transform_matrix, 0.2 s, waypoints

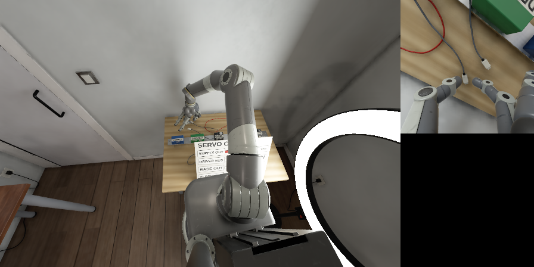R 688 80 47, 0 2 -100, -42 91 2, 22, tips 0 -24 176, 30 123 159, 0 21 178, -30 122 159. Base. Camera 8 144 940, 52 -10 -85, -19 -98 0
matrix: -0.906 -0.424 0.001 0.688 -0.424 0.905 0.017 0.080 -0.008 0.015 -1.000 0.047; gripper: 0.022; thumb: 0.000 -0.024 0.176; index: 0.030 0.123 0.159; middle: 0.000 0.021 0.178; ring: -0.030 0.122 0.159
base: 0.000 0.000 0.000

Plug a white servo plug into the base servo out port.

matrix: -0.879 -0.476 -0.003 0.685 -0.476 0.879 0.004 0.080 0.001 0.005 -1.000 0.048; gripper: 0.024; thumb: 0.000 -0.025 0.176; index: 0.030 0.125 0.157; middle: 0.000 0.022 0.178; ring: -0.030 0.125 0.156
